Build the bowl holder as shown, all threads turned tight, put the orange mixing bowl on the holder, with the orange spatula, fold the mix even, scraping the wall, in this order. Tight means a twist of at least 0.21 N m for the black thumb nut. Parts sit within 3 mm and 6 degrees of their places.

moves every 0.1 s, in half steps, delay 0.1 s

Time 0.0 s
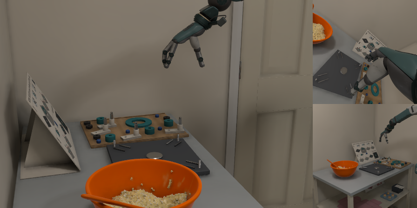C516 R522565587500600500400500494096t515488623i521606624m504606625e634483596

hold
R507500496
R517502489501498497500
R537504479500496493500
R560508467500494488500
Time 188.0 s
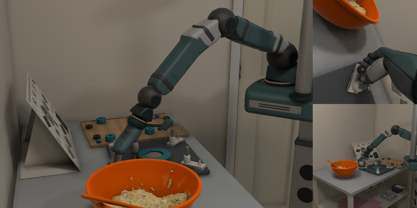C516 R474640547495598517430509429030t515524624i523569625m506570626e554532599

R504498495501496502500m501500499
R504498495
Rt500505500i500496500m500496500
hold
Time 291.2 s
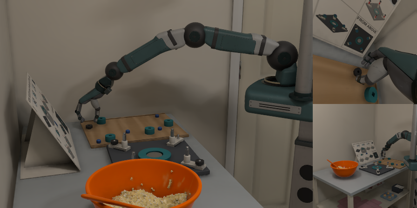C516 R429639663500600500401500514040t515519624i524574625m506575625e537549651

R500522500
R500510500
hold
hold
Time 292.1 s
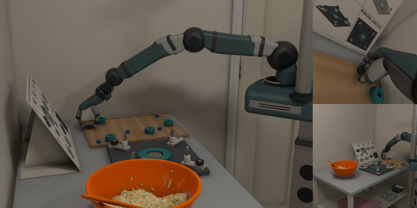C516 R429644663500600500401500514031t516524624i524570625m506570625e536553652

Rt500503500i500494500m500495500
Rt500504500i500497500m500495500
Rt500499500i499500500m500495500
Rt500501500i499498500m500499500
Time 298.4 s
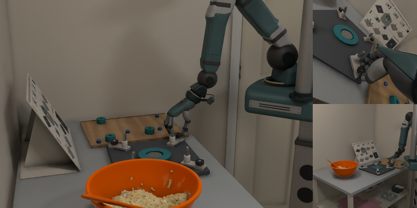C516 R520638621500600500401500486022t515527624i524564625m506563625e568500632

hold
hold
Rt500501500i500502500m500503500
Rt500501500m500503500
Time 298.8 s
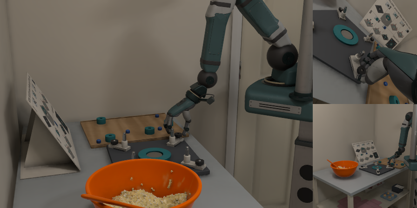C516 R520638621500600500401500486029t515523624i524568625m506567625e568500632

hold
hold
R499500498t500497500i500503500m500503500
R497500499t500495500i500505500m500505500
R494502499
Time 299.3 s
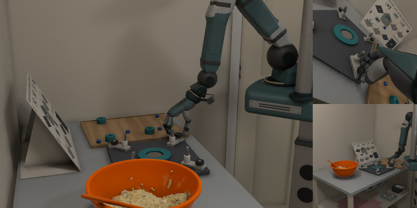C516 R520638621500600500401500486031t515524624i524570625m506570625e568500632

Rt500494500i500505500m500505500
R496500498
R494500499t500495500i499505500m500505500
R494500499
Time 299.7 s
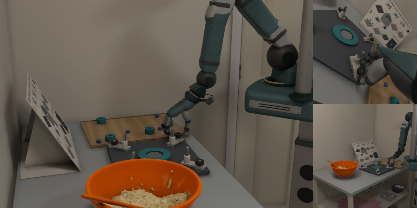C516 R519639621500600500401500486044t515517624i524576625m506576625e568500632

R494500499500498500500i500502500
R485500488500496500500
R477502479500494500500
R473502476
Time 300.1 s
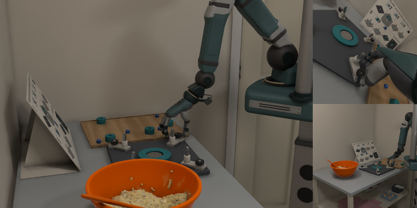C516 R517639620500600500401500485050t515514624i524579625m506579625e567501632

R474500481500496500500
R475500490t501509500
R473500498499500503500t499511500
R474500507499502503500t496513500
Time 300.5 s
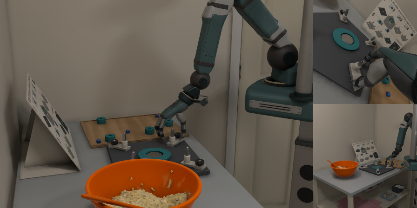C516 R513639616501600500402501482059t519506624i524579625m506579625e566502630

R475500513498504501500t492514500
R484500520500506500500t490511500
R494500525500504500500t488506500
R504500526501504502500t491500500
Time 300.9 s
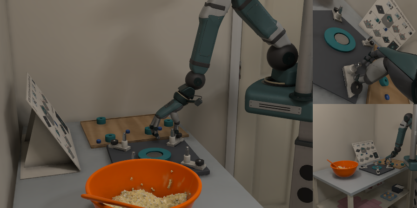C516 R508639619500600500401500485043t519521624i524579625m506580625e565503631

R511500521500504500500t493496500
R515500517500504500500t496494500
R522500512t499493500
R524500504t501493500
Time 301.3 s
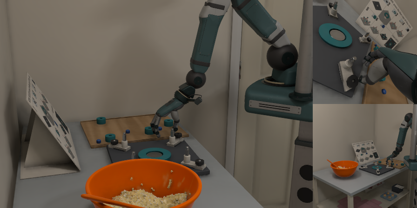C516 R510639623500600500401500488043t510521624i524579625m506580625e565502633

R523500495500498500500t503493500
R519500486500496500500t505493500
R515500479500494500500t507494501
R508500476500494500500t510497501
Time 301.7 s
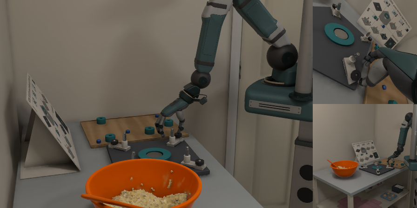C516 R514639623500600500401500487050t507514623i524579625m506580625e566501633

R499500475500494500500t511501501
R490500476500494500500t510504500
R483500480t507507500
R476500489t504509500
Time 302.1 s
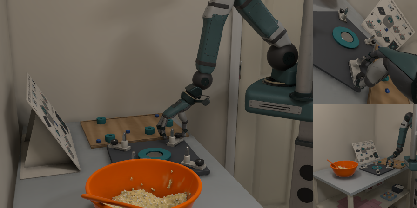C516 R515639618500600501402500482058t516507624i524579625m506580625e566501630

R473500495t501509500
R474500504500502500500t498510500
R477498512500504500500t496509500
R482498521498506501500t494508500
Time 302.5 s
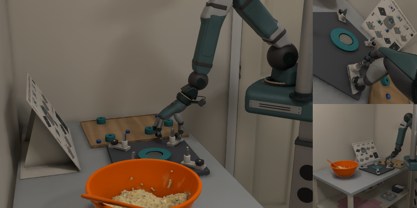C516 R511639616500600500402500482053t524512624i524579625m506580625e565503630

R490500525500506500500t492504500
R501502525500506500500t490500500
R509502522t489496500
R516502518500502500500t490493500
